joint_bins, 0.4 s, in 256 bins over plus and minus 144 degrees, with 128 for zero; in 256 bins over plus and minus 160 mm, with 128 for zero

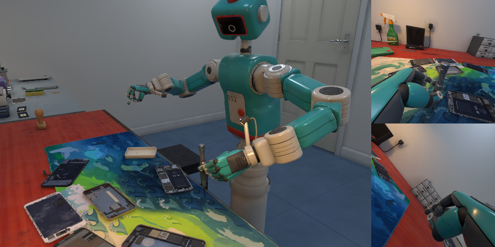R joints 13 63 -3 132 15 -47 53, 409 -219 864, 67 3 -74, 74 4 67, 0, tips 14 29 53, 12 32 82, 4 29 49, -6 27 43, -15 25 40. L joints 76 78 -78 76 156 -35 -6, 436 294 837, 26 -84 -47, -96 -29 0, 3, tips 10 -22 82, 10 -42 83, 4 -29 43, -6 -27 38, -14 -27 34. Torso joints 208. Camera 745 728 1108, -49 -81 -31, -85 52 -1

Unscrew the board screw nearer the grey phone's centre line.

128 128 128 128 128 128 128 0 128 128 128 128 128 128 128 128 128 128 128 128 128 128 128 127 128 128 128 130 128 127 0 128 128 128 128 128 128 128 128 128 128 128 128 128 128 128 128
